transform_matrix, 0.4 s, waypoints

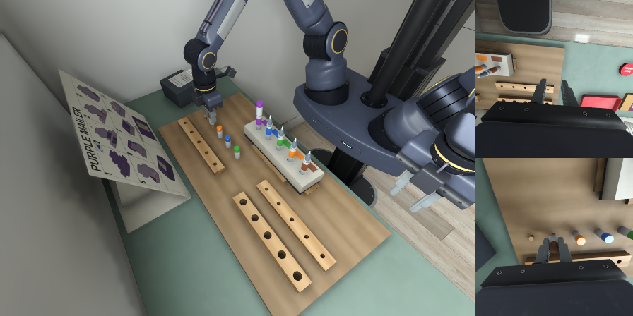R 484 -282 64, 0 0 -100, 6 100 0, 17. L 389 273 218, 0 0 -100, 6 100 0, 30. Camera 742 252 611, -33 -50 -80, -80 59 -4
right matrix: -0.998 0.061 -0.002 0.484 0.061 0.998 0.000 -0.282 0.002 0.000 -1.000 0.064; gripper: 0.017
left matrix: -0.998 0.061 0.002 0.389 0.061 0.998 -0.001 0.273 -0.002 -0.001 -1.000 0.218; gripper: 0.030

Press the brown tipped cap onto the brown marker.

right matrix: -0.998 0.060 -0.002 0.469 0.060 0.998 0.000 -0.218 0.002 0.000 -1.000 0.133; gripper: 0.000
